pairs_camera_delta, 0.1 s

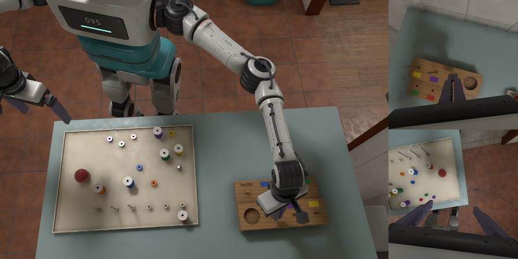R -441 -46 873, 0 38 92, -97 -23 10, 128. L 250 258 892, 12 59 80, -89 43 -18, 5. Base. Camera 1030, 0 -38 -92

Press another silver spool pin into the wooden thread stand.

R: position x=+0 y=+0 z=+0 | L: position x=+0 y=+3 z=+9 rotation rx=+0.2 ry=-0.1 rz=+0.1 grip=-4 | base forward=+0 left=+0 turn_left=+0.0
